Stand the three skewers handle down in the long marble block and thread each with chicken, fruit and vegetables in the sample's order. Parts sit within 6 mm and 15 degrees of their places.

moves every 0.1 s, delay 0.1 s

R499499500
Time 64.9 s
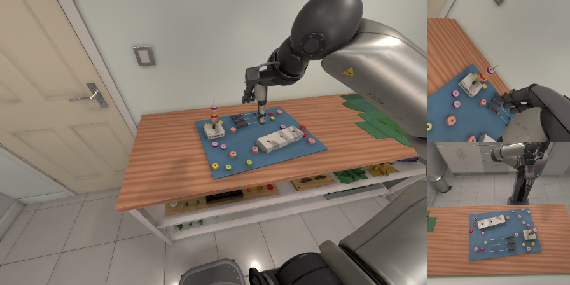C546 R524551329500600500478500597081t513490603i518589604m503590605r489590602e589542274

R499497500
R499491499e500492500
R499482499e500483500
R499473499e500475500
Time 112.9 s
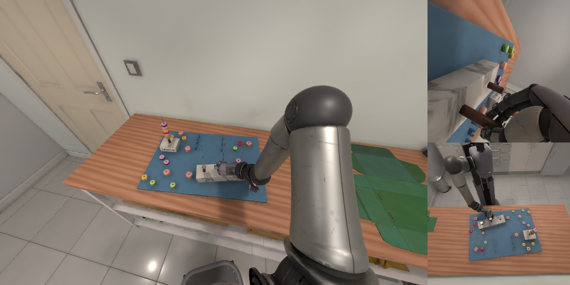C546 R509636345486557581402502482009t513529605i520551605m505550605r492536547e541536300

R499506499
R499507498
R499507499
R499507499
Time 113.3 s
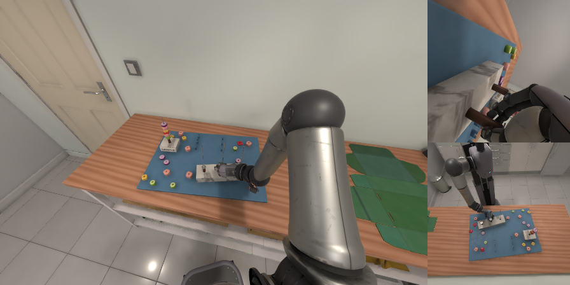C546 R509638345486557581402502482009t513529605i520551605m505550605r492536547e541538301

R500506499
R500506499
R500506499
R499505499
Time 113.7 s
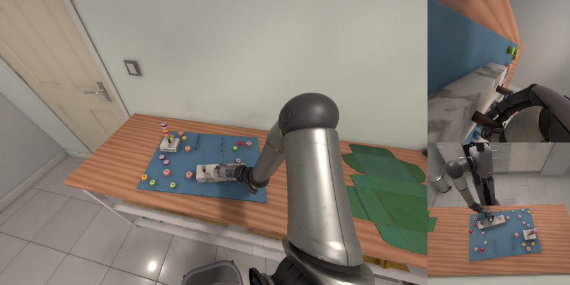C546 R509641345486556581402502482009t513530605i520551605m505550605r492536547e541540303

hold
hold
hold
Rt501510497i499494498
R500499498t500504499i500497499m500498499
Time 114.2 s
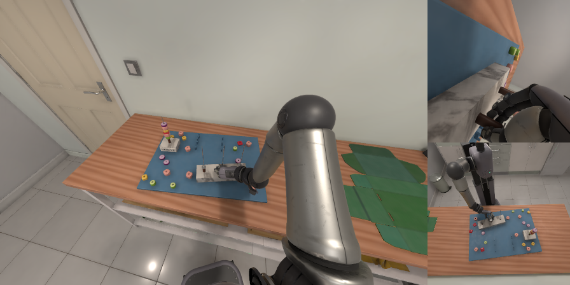C546 R509641345486556581402502482009t513529605i520551605m505550605r492536547e541541303

R500499497t500499500i500501500m500501500
R500499496t500498500i500502500m500502500
R500498491t500497500i500503500m500503500
R500496486t500496500i500504500m500504500
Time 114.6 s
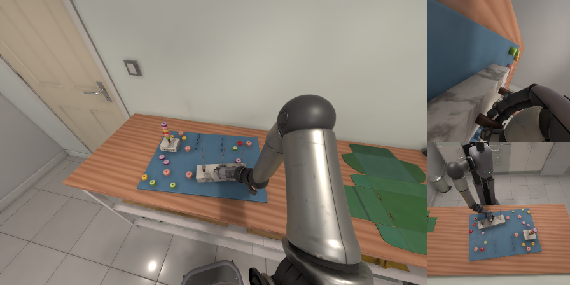C546 R509641343486557581402502482013t513527605i520553605m505553605r492536547e541541303

R498495481499501501500t500490500i500509500m500509500r500499503
R495495480498503502500t500489500i500509500m500509500r500498505
R493496483497503502500m500507500r500498506
R494496489497503502500r500499505
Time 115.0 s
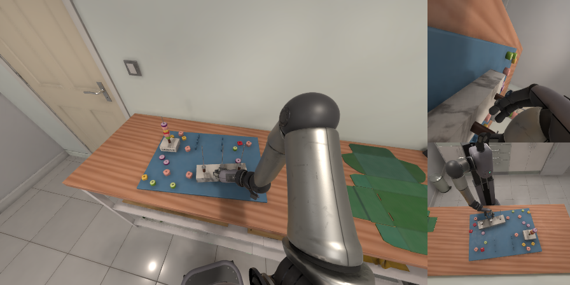C546 R509640338487558581401500484031t513518605i520562605m505561605r492534550e541539302

Rr500500504
R498499497
hold
hold
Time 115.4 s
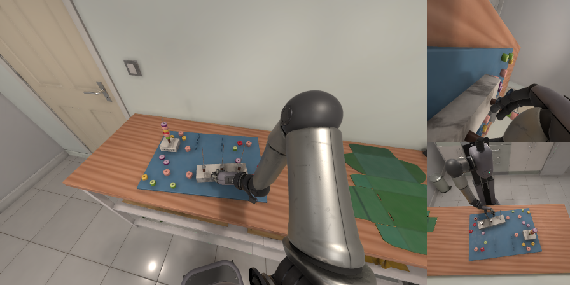C546 R508640336488559580401499486036t513515605i520564605m506563605r492534555e541538302

hold
hold
hold
Rt500497500i499504501m499497499
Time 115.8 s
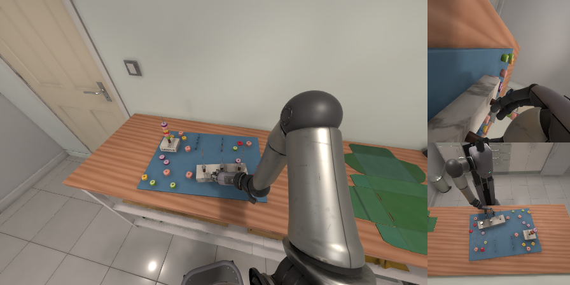C546 R508640336488559580401499486036t513515605i520564605m506563605r492534555e541538302

Rt499489501i497512502m499484489
Rt500481500i495519500m499477476
Rt500478498i494519498m500478463
Ri495513497m501488473
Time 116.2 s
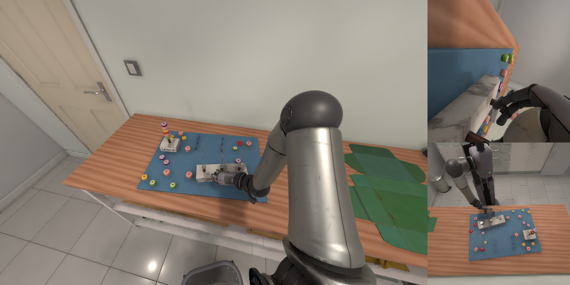C546 R508640336488559580401499486047t512502606i517579607m504543587r492534555e541538302

Ri497507498m501496485
Rm501499495
Rm500500496
Rm500501497
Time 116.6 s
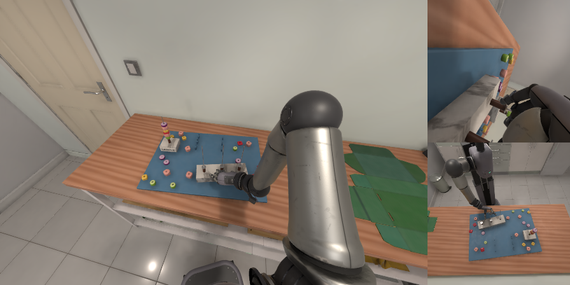C546 R508640336488559580401499486060t513490603i513589604m505536565r492534555e541538302

hold
hold
R488499499t500509501i500495501
R477499498500501501500t500516501i500488501
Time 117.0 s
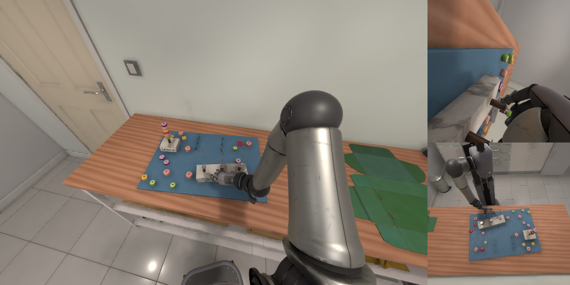C546 R507640336488559580401499486060t513490603i513589604m505537563r492534555e541538302

R469499496496505504500t500515501i500488501
R469499496491510507500t500512500i500487500
R470498495488513510500t500512500i500487500
R471498495486514511500t500507500i500488500
